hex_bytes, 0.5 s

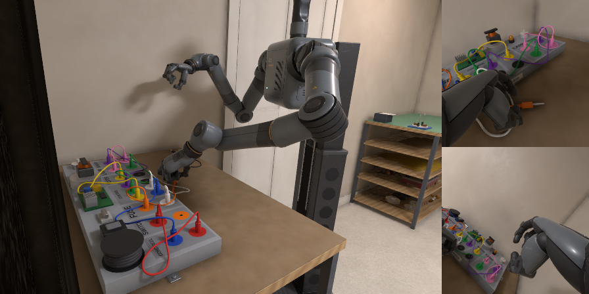R -200 73 1124, -32 83 -45, -52 -55 -65, 9, tips 17 29 108, 26 64 109, 6 44 75, -13 40 67. L -149 374 870, -3 91 42, 94 -11 31, 9, tips 17 -29 108, 26 -64 109, 6 -44 75, -13 -41 67. Base. Camera 408, 1 28 96, 100 -4 0

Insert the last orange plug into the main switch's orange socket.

800800800800800800E7A80080080080080080080080080080080080080780699281F80D7ADE68800800800800800800800800800800800800800800800
